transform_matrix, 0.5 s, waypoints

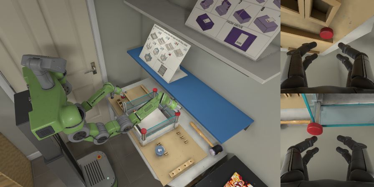R 815 -202 228, 67 0 -74, 0 100 0, 52, tips 18 -33 147, 18 34 147, -18 34 147, -18 -34 146. L 573 316 76, 62 25 -74, -38 92 -1, 56, tips 18 36 147, 18 -36 146, -18 -36 146, -18 36 146. Base. Camera 117 -812 1240, 36 61 -70, 86 -51 0
right matrix: -0.744 -0.003 0.668 0.815 -0.001 1.000 0.003 -0.202 -0.668 0.001 -0.744 0.228; gripper: 0.052; thumb: 0.018 -0.033 0.147; index: 0.018 0.034 0.147; middle: -0.018 0.034 0.147; ring: -0.018 -0.034 0.146
left matrix: -0.683 -0.381 0.624 0.573 -0.289 0.924 0.248 0.316 -0.671 -0.011 -0.741 0.076; gripper: 0.056; thumb: 0.018 0.036 0.147; index: 0.018 -0.036 0.146; middle: -0.018 -0.036 0.146; ring: -0.018 0.036 0.146
base: 0.000 0.000 0.000

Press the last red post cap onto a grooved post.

right matrix: -0.746 -0.004 0.666 0.815 0.000 1.000 0.005 -0.202 -0.666 0.004 -0.746 0.228; gripper: 0.051; thumb: 0.018 -0.034 0.147; index: 0.018 0.035 0.147; ring: -0.018 -0.033 0.146
left matrix: -0.682 -0.381 0.624 0.580 -0.290 0.924 0.248 0.315 -0.671 -0.011 -0.741 0.046; index: 0.018 -0.035 0.146
base: 0.000 0.001 0.001
